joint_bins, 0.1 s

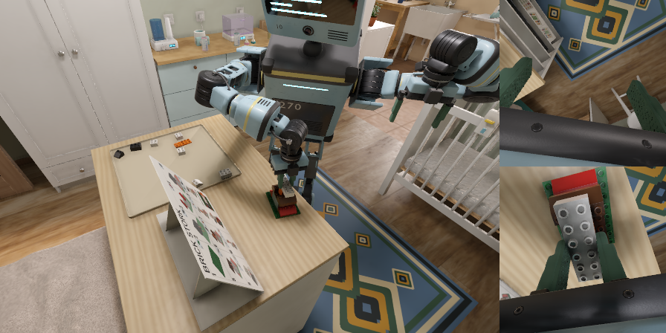R joints 125 12 -105 93 100 -77 50, 473 -5 949, 0 0 -100, -48 88 0, 31. L joints 150 70 -86 120 -59 115 -123, 338 340 1185, 0 0 -100, 0 100 0, 110. Torso joints 432. Base. Camera 1100 17 1583, -72 -18 -67, -25 97 2

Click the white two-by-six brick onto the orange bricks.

128 128 128 128 128 128 128 106 128 128 128 128 128 128 128 255 128 128 128 128
